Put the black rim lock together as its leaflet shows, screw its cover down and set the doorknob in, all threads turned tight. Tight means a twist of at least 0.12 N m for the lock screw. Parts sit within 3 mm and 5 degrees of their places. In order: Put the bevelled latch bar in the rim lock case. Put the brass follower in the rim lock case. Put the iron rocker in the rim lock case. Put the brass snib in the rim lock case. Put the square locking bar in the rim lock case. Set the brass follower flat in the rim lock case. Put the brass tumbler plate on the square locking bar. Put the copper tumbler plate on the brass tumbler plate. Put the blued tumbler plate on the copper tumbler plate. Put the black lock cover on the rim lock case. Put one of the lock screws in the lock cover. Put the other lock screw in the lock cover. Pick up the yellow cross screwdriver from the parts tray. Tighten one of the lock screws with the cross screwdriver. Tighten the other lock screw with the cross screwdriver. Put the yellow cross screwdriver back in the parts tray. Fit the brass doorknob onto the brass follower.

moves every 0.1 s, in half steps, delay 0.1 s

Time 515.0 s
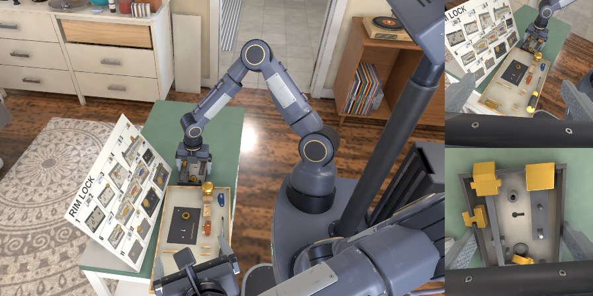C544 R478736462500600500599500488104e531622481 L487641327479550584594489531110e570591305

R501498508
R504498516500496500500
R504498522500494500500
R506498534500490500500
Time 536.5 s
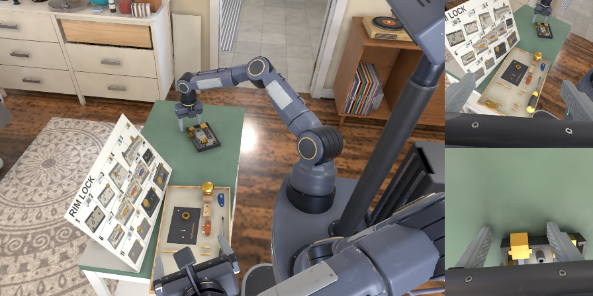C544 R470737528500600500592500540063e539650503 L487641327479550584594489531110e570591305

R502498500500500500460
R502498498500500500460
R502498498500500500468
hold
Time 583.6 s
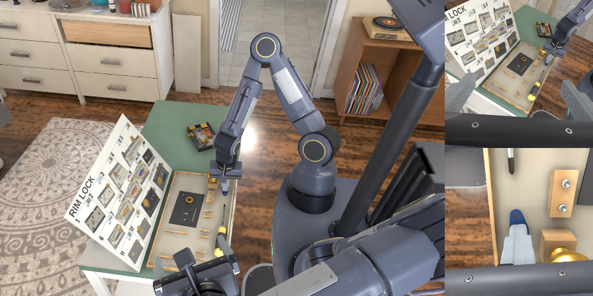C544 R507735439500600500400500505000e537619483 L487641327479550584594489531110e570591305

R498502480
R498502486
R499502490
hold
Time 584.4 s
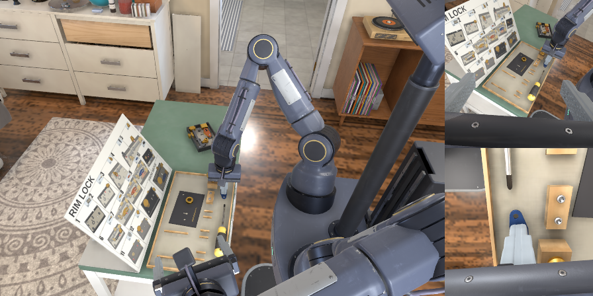C544 R506734435500600500400500505000e535619481 L487641327479550584594489531110e570591305

R502452504
R502454504
R502466502
R500482502
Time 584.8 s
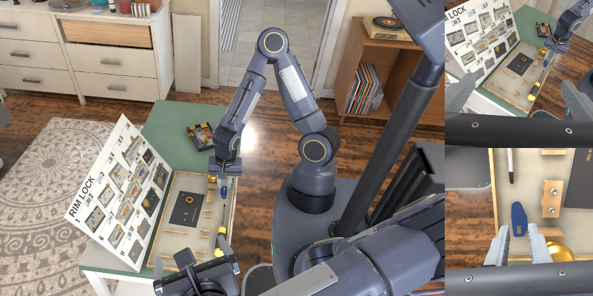C544 R507726436500600500400500505031e541614481 L487641326479550584594489531110e570591305

hold
hold
hold
R502508500
R502518500e485516506
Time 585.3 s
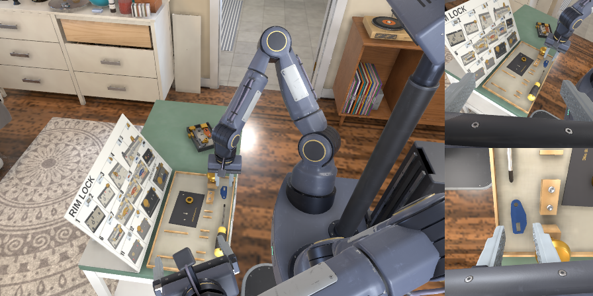C544 R506725436500600500400500505035e542613481 L487641327479550584594489531110e570591305

R502526500e479520506
R502530500e478520504
R502530500e478520500
R502530500e478520502
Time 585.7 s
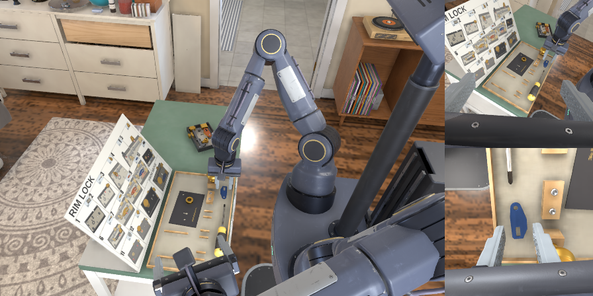C544 R506730436500600500400500505035e539616482 L487641327479550584594489531110e570591305

R502524502
R502520502
R502512500
R502508500
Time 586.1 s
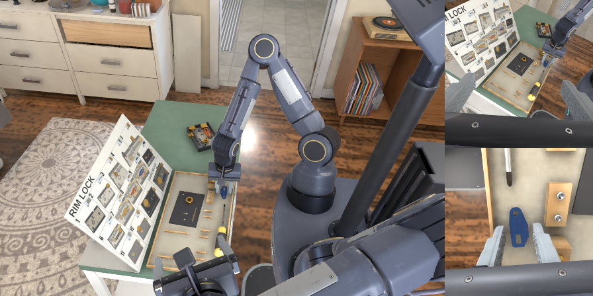C544 R506735436500600500400500505035e534620482 L487641327479550584594489531110e570591305

R502504500
hold
hold
R502500500500500500465
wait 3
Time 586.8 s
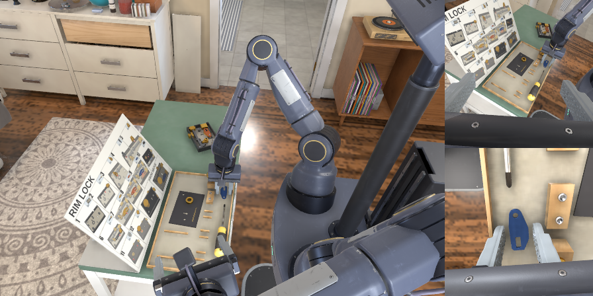C544 R506736436500600500400500505035e534620482 L487641327479550584594489531110e570591305

hold
hold
hold
hold
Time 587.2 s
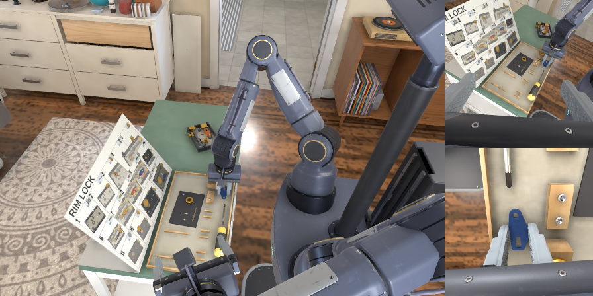C544 R506736436500600500400500505024e534620482 L487641326479550584594489531110e570591305

R502496500
R502488500
R502486500
hold
R500496502
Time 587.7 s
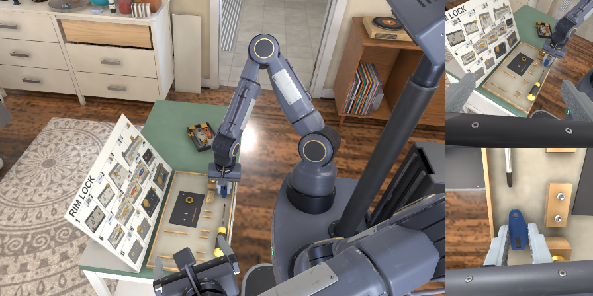C544 R507734436500600500400500505024e535619482 L487641326479550584594489531110e570591305

hold
hold
R502486500
R502470500
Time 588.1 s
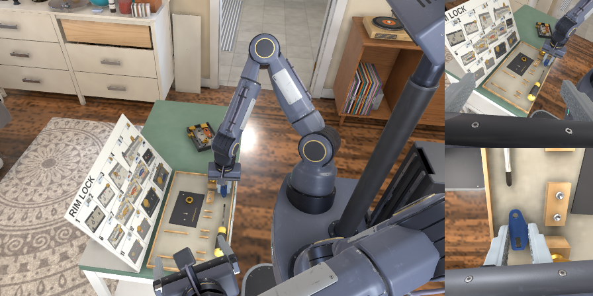C544 R506734436500600500400500505024e535619482 L487641327479550584594489531110e570591305

R502446500
R502422502
R500398504e578448493
R498386516500498500500e592448492
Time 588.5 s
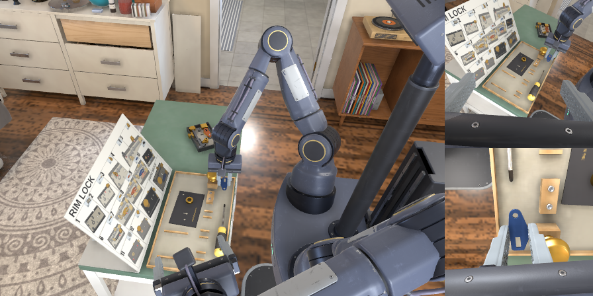C544 R506721436500600500400500505024e543612481 L487641327479550584594489531110e570591305

R492404553500492500500e590460496
R482432593500486500500e577474503
R475464622500482498500e556492514
R476488627500480500500e532508520
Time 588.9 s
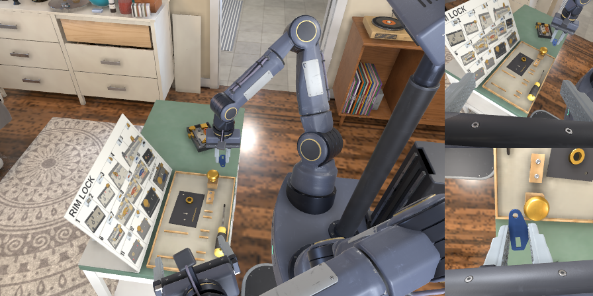C544 R504704449500600500400500498024e561604480 L487641326479550584594489531110e570591305

R474502630500480500500e517518530
R476510627502480500500e506526536
R476518627502480500500e499534540
R476526629502480500500e493544545
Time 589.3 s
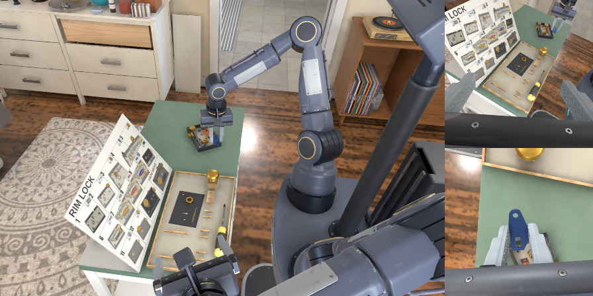C544 R498705475500600500401500484024e566607485 L487641327479550584594489531110e570591305

R476534625502482502500e487550548
R475542622500482502500e483558548
R477550617500482500500e479566549
R478560611502482500500e475572547
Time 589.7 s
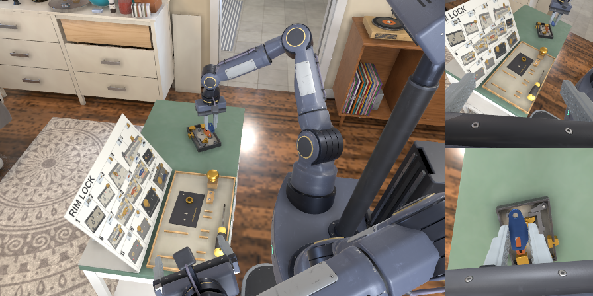C544 R493712501500600499404500471024e564617495 L487641327479550584594489531110e570591305

R484564586502486502500e476566539
R489564560502492502500e479558531
R494556533502496502500
R497542512
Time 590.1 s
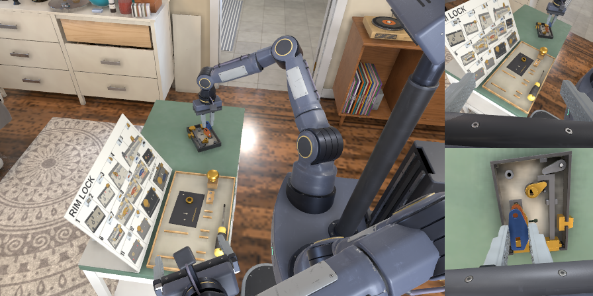C544 R490725518500600499407500463024e559631504 L487641327479550584594489531110e570591305

R500526502
R502516498
hold
hold
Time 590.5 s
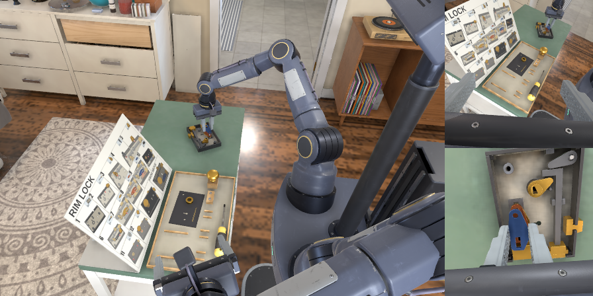C544 R490731519500600500407500463024e558635505 L487641327479550584594489531110e570591305

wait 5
R502498498500498500500
R500500498500496500500
R500504498500496500500
hold
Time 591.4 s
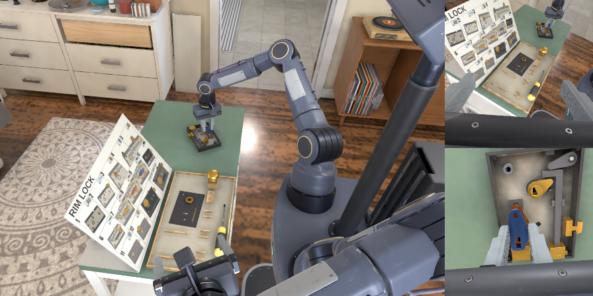C544 R489731518500600500408500461024e557635505 L487641327479550584594489531110e570591305

R502504498500498500500
R502506498
R502508498
R502508500
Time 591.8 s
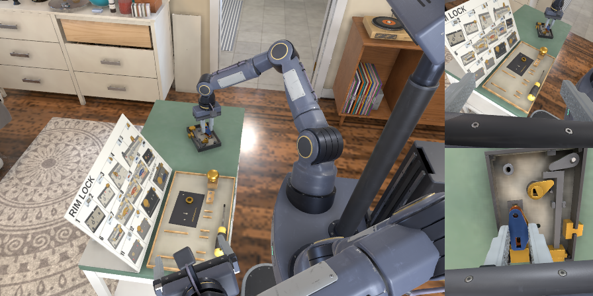C544 R489732518500600500408500460024e557636506 L487641327479550584594489531110e570591305

R502506500
R502504498
R502502498
hold
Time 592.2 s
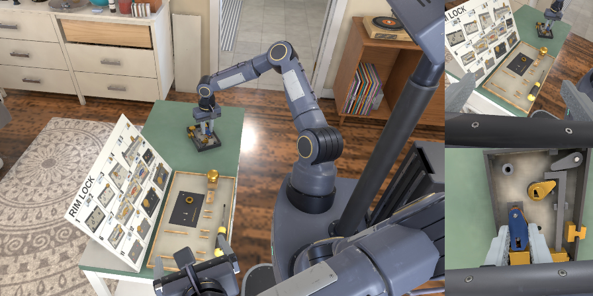C544 R489734518500600500408500460024e556637506 L487641327479550584594489531110e570591305

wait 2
R502498500500500500510
R502498500500500500503
hold
R502498498
hold
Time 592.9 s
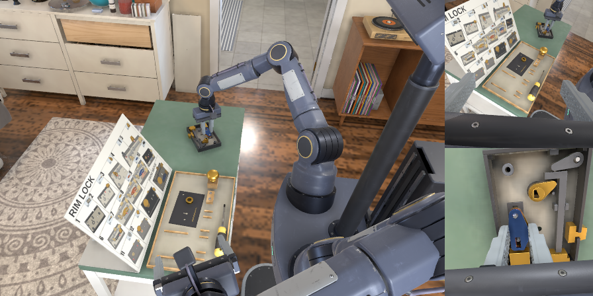C544 R489734518500600500408500460028e556637506 L487641327479550584594489531110e570591305

hold
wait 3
R502490500
R502480498
R503466492500506500500
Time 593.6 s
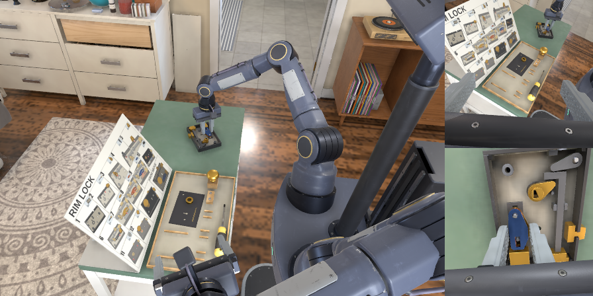C544 R489733518500600500408500460027e557636506 L487641327479550584594489531110e570591305

R506460483500512500500
R512458466500522500500
R517466454500528500500e516462482
R517470454500524500500
